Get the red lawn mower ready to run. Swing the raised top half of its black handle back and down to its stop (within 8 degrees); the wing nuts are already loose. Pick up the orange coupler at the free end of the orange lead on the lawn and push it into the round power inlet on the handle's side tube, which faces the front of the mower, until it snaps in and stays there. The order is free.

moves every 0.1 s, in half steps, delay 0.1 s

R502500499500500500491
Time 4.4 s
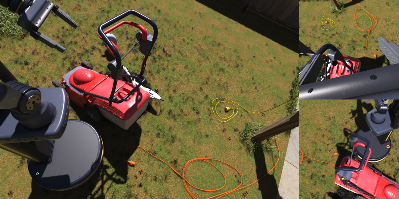C557 R445596369577564495487507401110e373576294

R503502512508506499500
R508504532523514497477
R511510559538522492500
R512518580554528489476
R507524593564532491500
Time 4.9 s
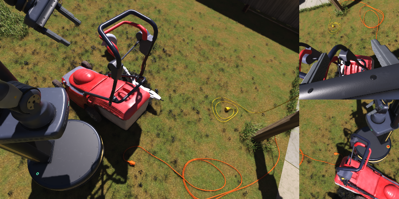C557 R447599382580561500474535410075e378572300

R502528598568536496488
R500530598568536500500
R501532600570538506500
R500534598569536508500
R500534598568534509500
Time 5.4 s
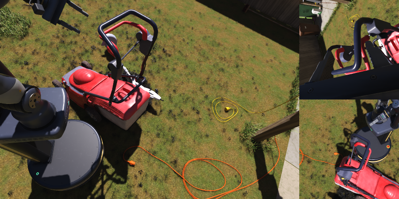C557 R447608410581558511450578462063e385564320

R501534596569536513500
R502534593570540515500
R506538587568540515500
R515540577564540515500
R523536556550532513500
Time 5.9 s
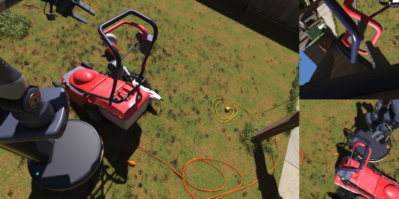C557 R449618435579559519439571534063e389562342

R525528532527518507500
R520516511512506503500
hold
R501498497
hold
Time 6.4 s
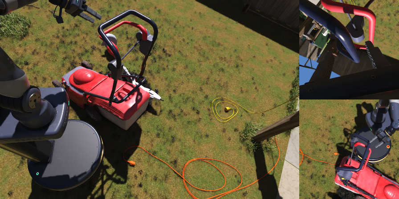C557 R452623440578559520439564548063e390563348

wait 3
R502498495
hold
R500498496
hold
hold
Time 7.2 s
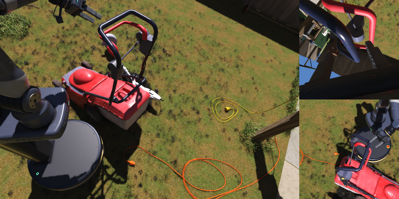C557 R452622439578559520439564547063e390563347

R516510502500500500497
R531524506500500500490
R546534510
R551538512499502498482
R546532510
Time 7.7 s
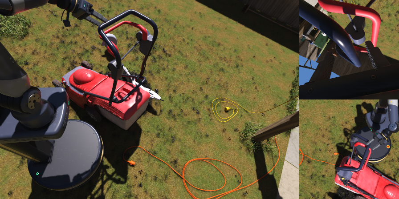C557 R462629442579559519440564547058e393564354

R531522506
R515510500
R504502498
hold
R499498498500500500474
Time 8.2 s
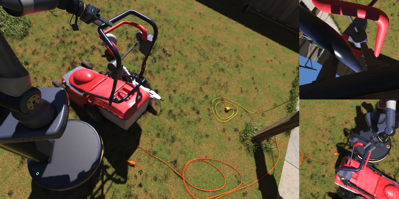C557 R466633443579558519440565548045e395564357

hold
hold
hold
hold
hold
R502500495503500501500
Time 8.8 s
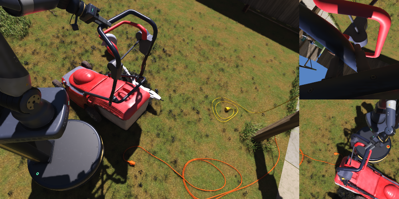C557 R466632443579559520440565547023e395564357

R515498485503500503500
R532496473507500506500
R552496455509502511500
R569496443513502514500
R580500434514502516500
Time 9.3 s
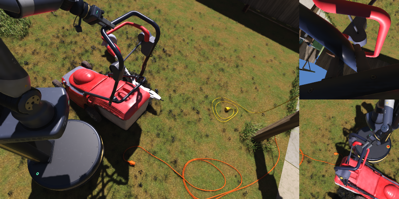C557 R474631436574563524435558550023e395563351

R583504430514504518500
R581510431514504518500
R581514431513504518500
R580520429513504518500
R581524431513504518500
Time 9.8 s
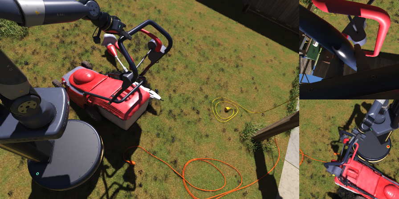C557 R497632419563570533427539556023e400563347

R579530432513504518500
R577534433514504518500
R575538433514504518500
R572542435513502518500
R571548438513502518500
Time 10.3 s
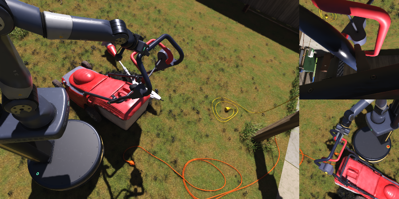C557 R520639401551574543422519560023e417567348

R567550439513504518500
R566556442513504520500
R562558444513502520500
R549552454510502517500
R535544465508502514500
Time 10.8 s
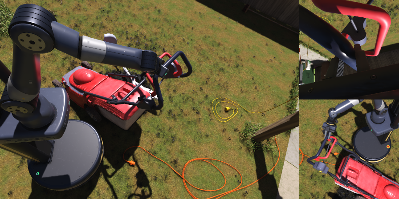C557 R540653385539576552421498561023e440578344

R519532478504502509500
R509524485503502507500
R499514494
hold
hold
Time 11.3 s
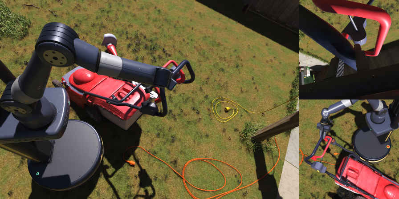C557 R547658380535576555421492561023e446583342

R497498499500500500500
hold
hold
hold
R497498499
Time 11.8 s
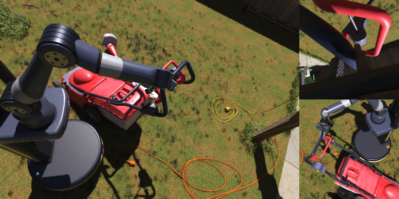C557 R547659379535576555421492561023e447583342

hold
hold
hold
R497498499500500500500
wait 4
R494498501500500500515
R488498503498502501500
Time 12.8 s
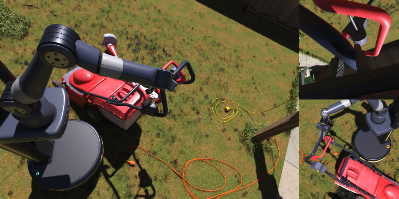C557 R547659379535576556421492561028e447584342

R486498504499502503500
R490498502
R493492494500500500530
R489480485
R481462471
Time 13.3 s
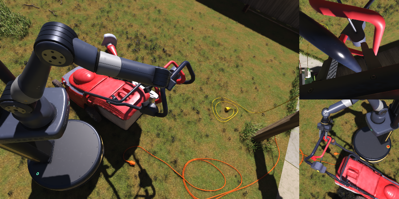C557 R545657379535576555422491562056e445582342

R468444457499502498500
R456442445497510493500
R443454442495520485500
R434476442492526482500
R430496446490530483500
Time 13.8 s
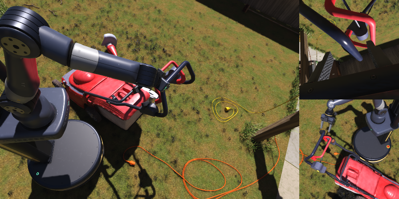C557 R532645364549574547430501572068e424570338

R431514450490530483500
R432528451491532484500
R435540452490534487500
R441554456489534490500
R452568460490534493500
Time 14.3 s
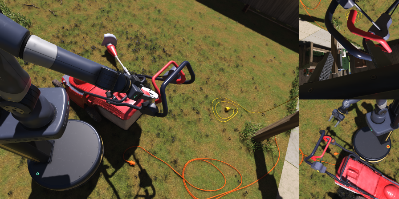C557 R514654352570568521457517589068e404564339

R465580465491534495500
R477592469490536498500
R486600473492534501500
R491608475492534501500
R494608476492530501500
